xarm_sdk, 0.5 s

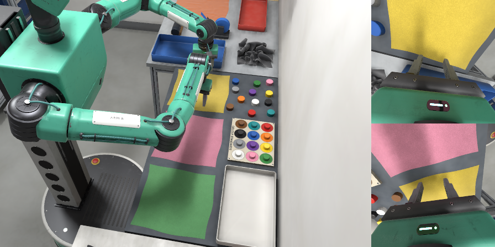R 485 222 45, 0 0 -100, -99 12 0, 54. L 483 449 46, 0 0 -100, -99 -13 0, 54. Base. Camera 637 -817 1092, -13 65 -75, 98 19 0
right.set_servo_cartesian([485.0, 222.5, 44.6, 179.8, -0.2, -97.1])
right.set_gripper_position(417)
left.set_servo_cartesian([482.6, 448.8, 45.7, 179.7, -0.1, -82.5])
left.set_gripper_position(417)
base.move(0.0, 0.0, 0.0)

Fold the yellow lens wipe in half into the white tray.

right.set_servo_cartesian([479.0, 232.5, 32.7, 179.9, 0.1, -89.4])
right.set_gripper_position(386)
left.set_servo_cartesian([482.1, 443.4, 33.8, 179.6, -0.1, -89.4])
left.set_gripper_position(386)
base.move(0.1, 0.1, 0.0)
